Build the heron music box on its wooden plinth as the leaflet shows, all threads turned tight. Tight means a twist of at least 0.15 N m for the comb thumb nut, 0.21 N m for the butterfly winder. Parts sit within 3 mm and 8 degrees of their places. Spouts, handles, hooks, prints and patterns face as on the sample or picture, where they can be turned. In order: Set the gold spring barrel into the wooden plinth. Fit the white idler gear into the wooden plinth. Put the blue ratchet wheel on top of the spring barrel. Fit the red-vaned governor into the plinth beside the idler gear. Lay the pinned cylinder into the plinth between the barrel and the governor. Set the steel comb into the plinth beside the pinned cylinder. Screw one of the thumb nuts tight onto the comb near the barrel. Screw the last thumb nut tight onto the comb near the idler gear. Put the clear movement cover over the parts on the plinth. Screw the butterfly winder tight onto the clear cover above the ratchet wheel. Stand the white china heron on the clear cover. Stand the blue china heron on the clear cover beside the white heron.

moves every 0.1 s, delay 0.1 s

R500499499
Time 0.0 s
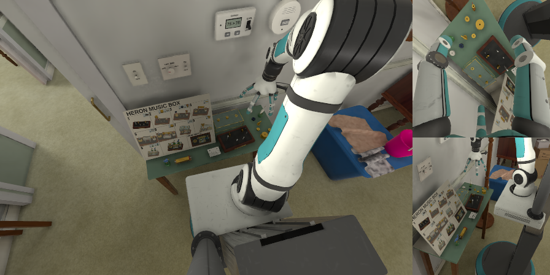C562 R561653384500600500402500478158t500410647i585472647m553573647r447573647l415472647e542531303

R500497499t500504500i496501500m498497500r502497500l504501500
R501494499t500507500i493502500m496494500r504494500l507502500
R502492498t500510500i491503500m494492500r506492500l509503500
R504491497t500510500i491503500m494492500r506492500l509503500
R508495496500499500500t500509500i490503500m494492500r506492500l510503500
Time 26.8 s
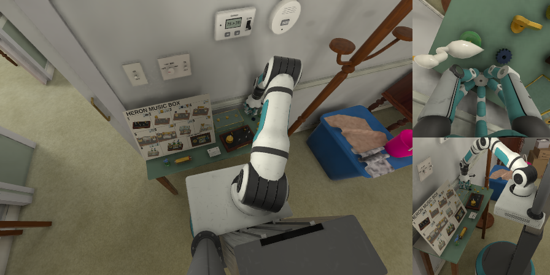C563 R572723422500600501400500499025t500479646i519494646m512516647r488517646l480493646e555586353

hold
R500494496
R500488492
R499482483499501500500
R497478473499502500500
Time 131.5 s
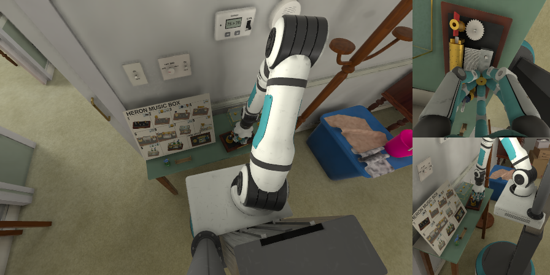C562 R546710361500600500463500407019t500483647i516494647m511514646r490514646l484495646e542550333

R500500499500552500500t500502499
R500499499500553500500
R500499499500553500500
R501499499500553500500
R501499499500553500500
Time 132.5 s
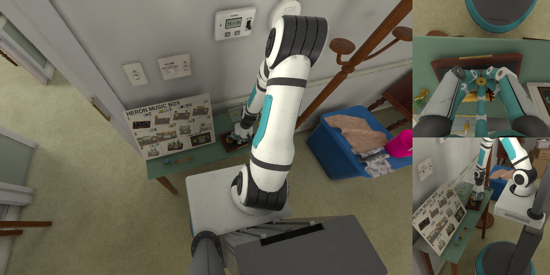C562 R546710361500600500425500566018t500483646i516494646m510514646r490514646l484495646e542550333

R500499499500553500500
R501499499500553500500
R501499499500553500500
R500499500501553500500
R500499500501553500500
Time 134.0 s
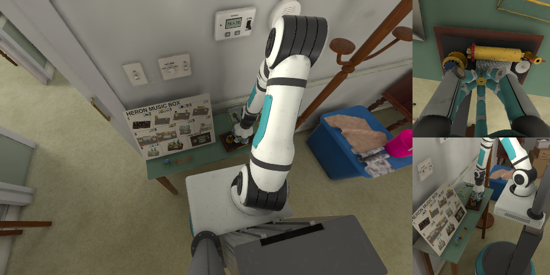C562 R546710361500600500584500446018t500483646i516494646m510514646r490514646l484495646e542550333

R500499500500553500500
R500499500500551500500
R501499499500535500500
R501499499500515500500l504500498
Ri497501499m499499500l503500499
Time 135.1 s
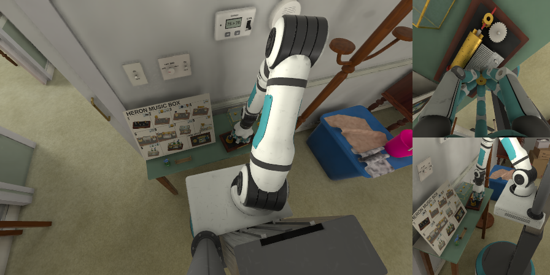C562 R546710361500600500509500400019t500482646i517494647m511514646r490514646l484494646e542550332

R500498499500482500500t500499500i501500500r499501500l499500500
R500499499500461500500t500498500i502499500m502502501r499502500l498500500
R501499500500450500500m501501500r499501500
R501499500500448500500i502499500m501501500r499501500l498499500
R500499499500447500500t500499500i502500500m500502500
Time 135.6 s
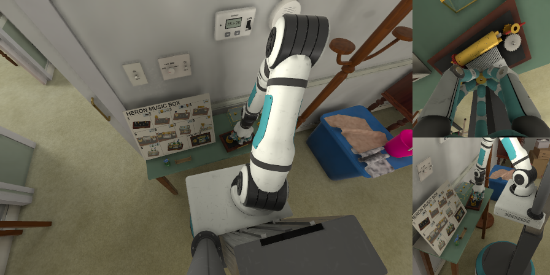C562 R546709361500600500554500416023t500480646i518493646m512515646r489516646l481494646e542549332

R500499499500447501500m500502501r499501500
R500500499500447501500r499501501l499500501
R501500499500447500500t500499501
R501499499500447500500
R500499500500447500500
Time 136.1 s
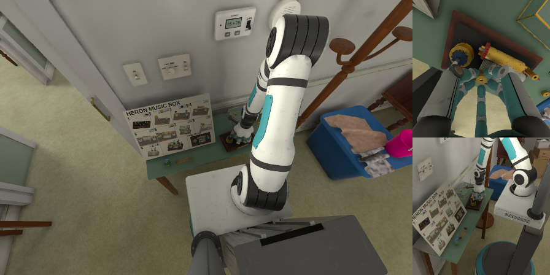C562 R546710361500600500600500499026t500479646i520493646m512517647r488517647l480493647e542549332

R500499500500447500500
R500499499500446500500
R501499499500447501500
R501500499500447501500
R501500499500447500500
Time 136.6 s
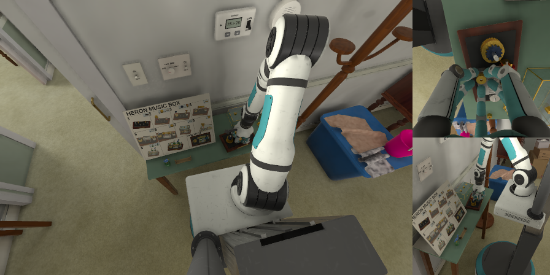C562 R546709361500600500555500584027t500478647i520493646m512517647r487518647l480493647e542549332

R500499499500447500500
R500499499500447500500
R500499500501447500500
R500499500500447500500
R501499499500447500500
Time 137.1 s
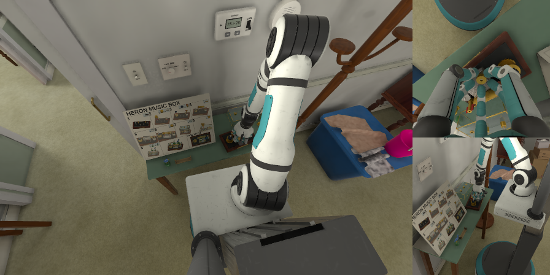C562 R546709361500600500460500592027t500478647i520493646m512517647r487518647l480493647e542549332

R501500499500447500500
R500500499500447500500
R500499499500447500500
R500499499500447500500
R501499499500447500500
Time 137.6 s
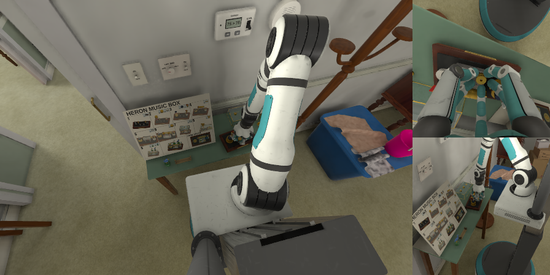C562 R546709361500600500401500516027t500478647i520493646m512517647r487518647l480493647e542549332

R501499499500447500500
R500499500500447500500
R500500499500447500500
R500500499500446500500
R501500499500457501500t500504500i497501500m498497500r502497500l504501500
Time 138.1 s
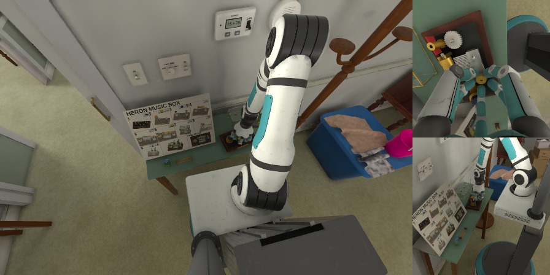C562 R546709361500600500432500426027t500478647i520493646m512517647r487518647l480493647e542549332

R501501499501478501500t500506500i496501500m497496500r503496500l505502500
R501501499501494500500i495501500
R500501499t500504498i495502498m497495498r504495497l506502497
R500501499500510500500t500503498i496502498r503495497l506502497
R500500499500531500500i497501498r502496498l505501497
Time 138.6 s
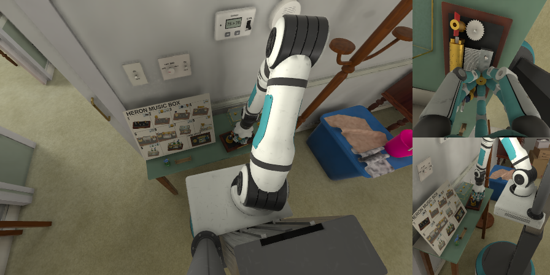C562 R546710361500600500467500406018t500483647i516494647m510514647r490514647l483495647e542550333

R501500499500547500500m497497498
R501500499500552500500
R500499499500553500500m497498498
R500499499500553500500m497497498r502495498
R501500499500553500500t500503498i496502498
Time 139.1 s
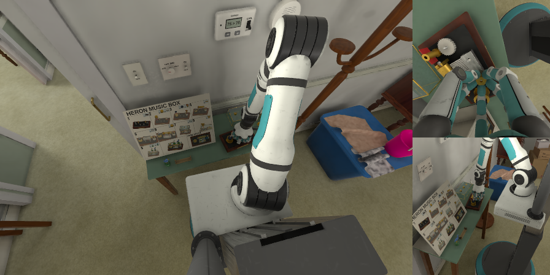C562 R546710361500600500414500449017t500483646i516494646m510513646r490514647l484495646e542550333

R501500499500553500500
R500499499500553501500
R500499499500553501500
R501499499500553500500
R501499500500553500500
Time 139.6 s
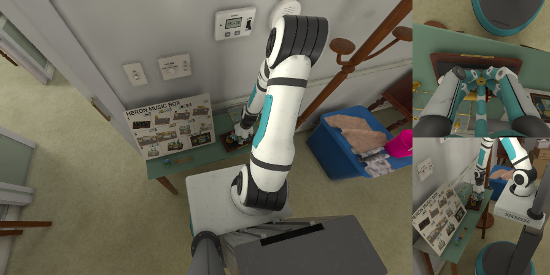C562 R546710361500600500415500553017t500483646i516495646m510513646r490514647l484494646e542550333

R501499500500553500500
R501499499500553500500
R500499499500553500500
R501499499500553500500
R501499499500553500500
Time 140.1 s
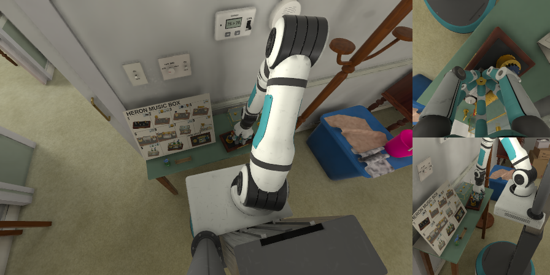C562 R546710361500600500498500600017t500483646i516495646m510513646r490514647l484495646e542550333

R501499499500553500500
R501499499500553500500
R501499499500553500500
R500499499500553500500
R500499499500553500500
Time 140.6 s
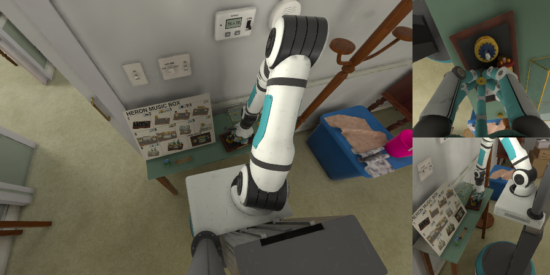C562 R546710361500600500577500564017t500483646i516494646m510513646r491514647l484494646e542550333

R501499499500553500500
R501499499501553500500
R500499499501553500500
R500499499500553500500
R501499499500543500500
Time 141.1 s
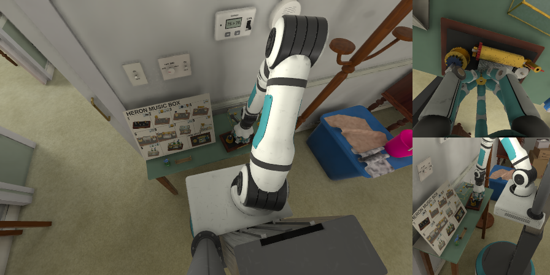C562 R546710361500600500592500462017t500483646i516494646m510513646r491514647l484494646e542550333

R501499499500523500500
Rt500502499i497501498l503502498
hold
hold
R500499499500519500500t500504499i495502498m496496498r502494497l505502498
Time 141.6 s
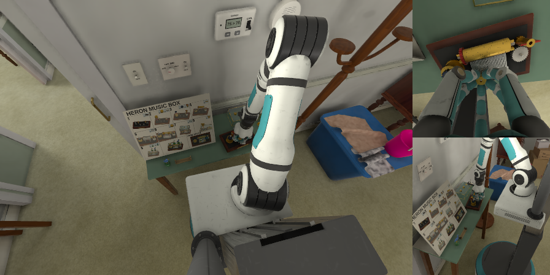C562 R546710361500600500570500429017t500483646i516494646m510513646r490513647l484495646e542550333

R500499499500538500500t500506497i492503496m494493495r505491494l509503496
R500499499500545500500t500507497i491504496l510503496
R500499500500542500500i491504495
R501499500501527500500m493494495r503491495l509501496
R501499499501510500500r503490495
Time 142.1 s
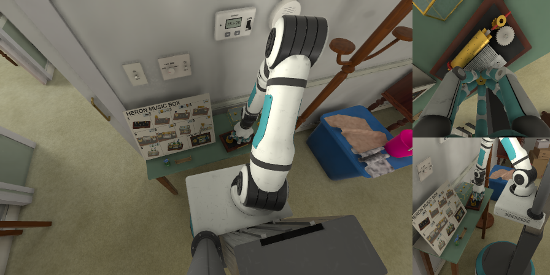C562 R546710361500600500518500402016t500483646i515493646m511512646r492514646l484496646e542550333

Rm492494495
Rm493494495l509501495
Rt500505497i494503496m495495496r503493496l507501496
R500498499t500502499i498501499m499498499r501498499l503501499
R501497499t500499500i500499500m501500500r500501500l500501500
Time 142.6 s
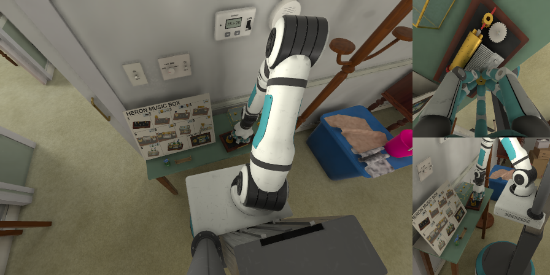C562 R546710361500600500509500400016t500483646i515494646m509513646r490513646l484494647e542550333

R501496499i501500500m501500500l499500500
R500497499500497500500t500499500i501500500m501501500r500501500
R500498499500479500500t500499500i501500500r499501500l500500499
R501499499500460500500t500497500i503499500m502503500r498502500l498499500
R501499499500451500500m501502500l497499500
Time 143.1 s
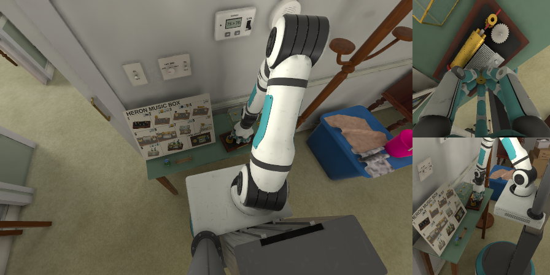C562 R546710361500600500515500401019t500482647i517494646m511514646r490515646l483494647e542549332

R500499499500450500500i501499500
R500500500500449500500i501500500m501502500r499501500
R500500500500449500500r499501500l499500500
R501499499500450500500i501500501
R501499499500450500500i501500501m500501501
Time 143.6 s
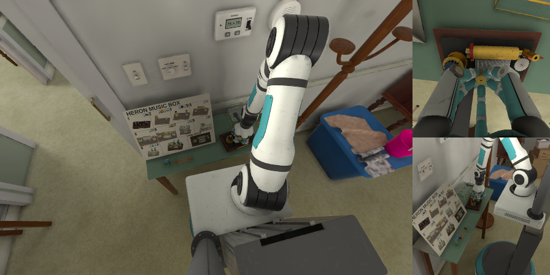C562 R546710361500600500592500460025t500479647i519493646m512516646r488517646l480493647e542549332

R500499499500449500500
R500500499500452500500t500502500i499501500r501499500l502501500
R500501499500470500500t500505500i495502500m497497500r503496500l505502500
R501501499m497496500
R501501500t500503499i496502498m497496498r502497498l504501498
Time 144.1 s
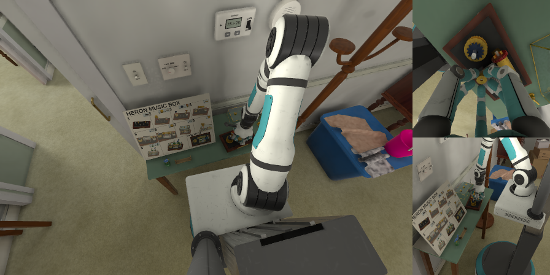C562 R546710361500600500592500540024t500481647i519494647m512517647r488516647l481494647e542549332

R501501500500503500500t500506497i491503495m495492495r505493496l508503495
R500500499500519500500t500508496i489504494m494491494r506492495l510503494
R500500499500536500500t500507496i491503495r505493496
R501500499500544500500m494493496
R501499499500542500500i492505495l509500496
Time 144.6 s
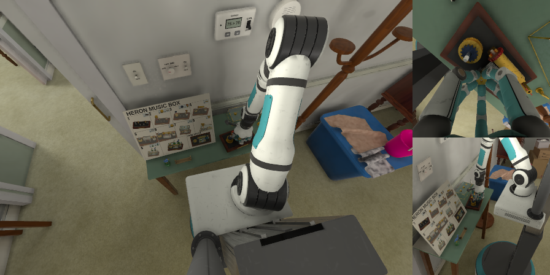C562 R546710361500600500599500515016t500484646i515494646m510513646r492513645l485496645e542550333

R501499499500527500500r503493496
hold
Ri491507494m493494495r503492495l510499495
Rt500508496i490508494m492493494r503490495l512499494
R501499500501503500500t500510495i488508492m491491493r504489494l514500493
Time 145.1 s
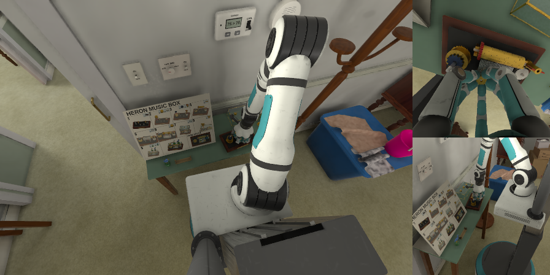C562 R546710361500600500597500474016t500483646i515493646m510513646r492513645l485496646e542550333

R501499500501515500500
R501499499500525500500
R501499499500519500500i488508493
R501499500500508500500
hold
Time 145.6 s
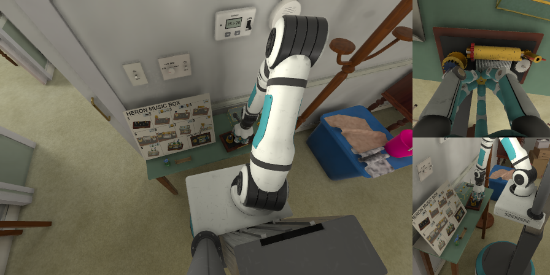C562 R546710361500600500588500452015t500484646i515493646m510513645r492513645l485496646e543550333

hold
R501499499500515500500i488509493r504488494l514499493
R501499499500527500500
R501499499500521500500
Ri488510492m490492494
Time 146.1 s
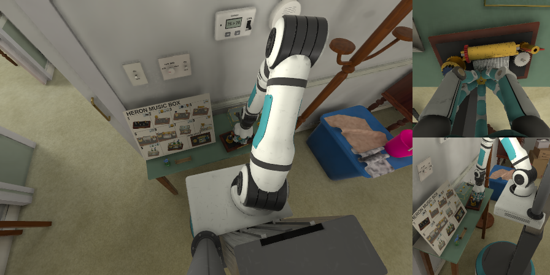C562 R546710361500600500576500435015t500484646i515493646m510512645r492513645l485495646e542550333

hold
Ri489511492m489493494r502487493
R501499499500503500500
R501499499500515500500
R501499499500526500500
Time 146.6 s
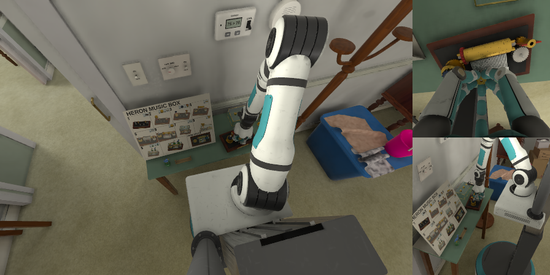C562 R546710361500600500570500429015t500484646i515493646m510512646r492513645l485494646e542550333

R501499499500520500500
Ri490512493r502486493
R501499499500502500500
hold
Rt500507496i492509494m492495495r501489494l510501494
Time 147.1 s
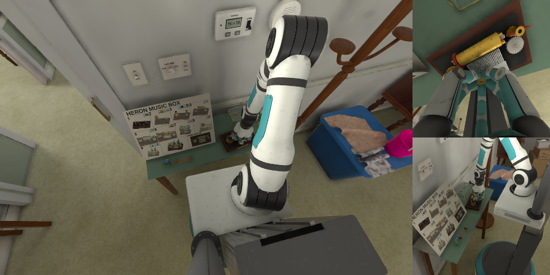C562 R546710361500600500551500414016t500484646i515493646m510512646r492514645l485494646e542550333

Rt500503498i497501498m497498498r500496498l504500498
Rt500500499i499497500m500501500r500501500l499500500
Rt500499500i500497500m500501500
Ri500497500m500501500r499501500
Rt500499500i501498500m501501500l500499500
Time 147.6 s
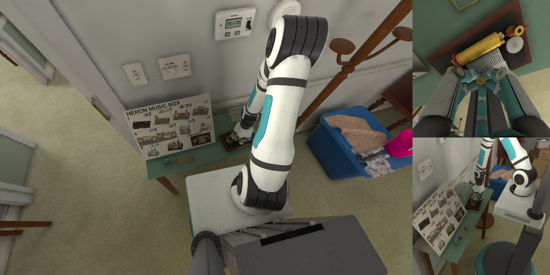C562 R546710361500600500550500413019t500482646i517494646m511513646r492515646l483494646e542550333

Rt500498500i502498500m502503500r497502500l498499500
Rt500498499l498498499
Rm501502500
Rt500499500i502500500m501502500l498500500
R500499499t500499501r498501501
Rt500499501i502501500m501502501l498501501
R500498499
Rt500499500
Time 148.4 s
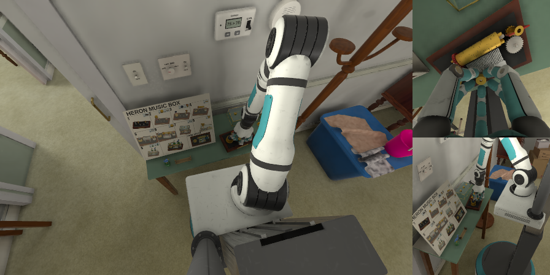C562 R546710361500600500550500413026t500479646i520492646m513517646r488517646l480493646e542550333

R501498499
R501498499
hold
Ri501500500
hold
R500499500500496500500
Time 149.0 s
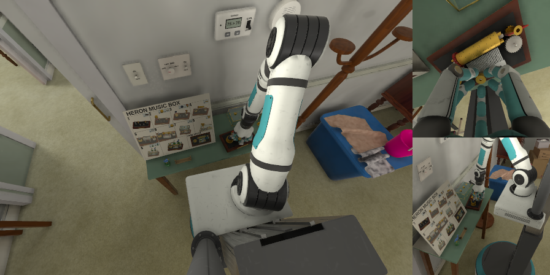C562 R546710361500600500550500413028t500478646i521493646m513518647r488518646l480493646e542549332

R500499500500478500500
R500499499500459500500
R500499499500450500500
R500499499500448500500
R501499499500447501500
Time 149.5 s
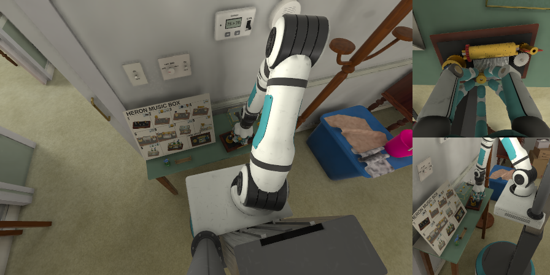C562 R546709361500600500586500449028t500478646i521493646m513518647r488518646l480493646e542549332

R501500499500448501500m499500500
R501501500500463500500t500504500i497501500m497497500r502497500l503501500
R500501500500484500500i496501500m497496500r502496500l504501500
R500501499t500504500m497496500r502496500
Rt500504500i496501500m498497500r502497500l504501500
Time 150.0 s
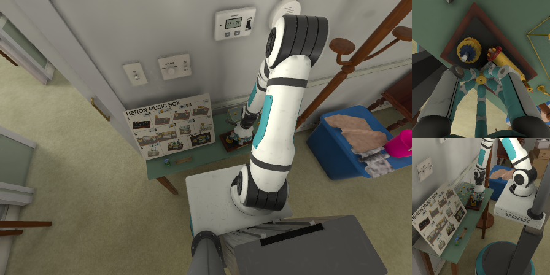C562 R546710361500600500598500519025t500480646i520493646m512517647r488517646l481494646e542550333

R501500499501516500500t500501499i498501499m498498498r501498499l502501499
R500500499500537500500t500505497i492503496m494492495r505493496l508503496
R500500499500549500500t500511494i485506491m490487490r509487491l515505491
R500500499500552500500t500514492i482507488m487484488r511484488l519505488
R500499499500541500500m486486488l519502489
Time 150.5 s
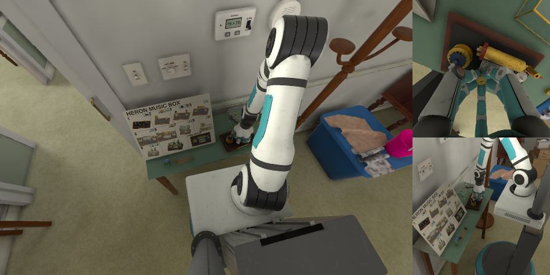C562 R546710361500600500597500475016t500483645i515493645m511512646r492513646l484497646e542550333

R501499499500520500500t500512493i485511489m485487488r506483489l519498489
Ri486513490m483489489r504482490l519494490
Ri487515490m482490489r502481490l519493490
Rm481490489l519492490
R501499500500508500500i487516490m481491489r501481490
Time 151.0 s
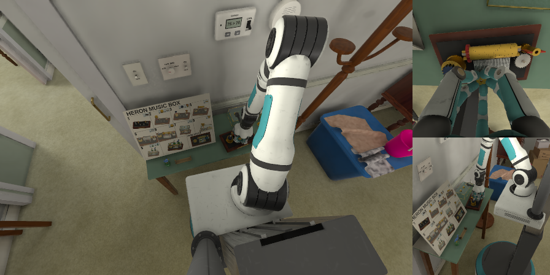C562 R546711361500600500581500442015t500484645i513490645m513510645r495514645l485499645e543550333

R501499499500521500500
R501499499500523500500i487516490r501480490l518502490
R501499499500513500500
Ri487516489r501479489l518502489
R500499499i486510490r500479489l519502488
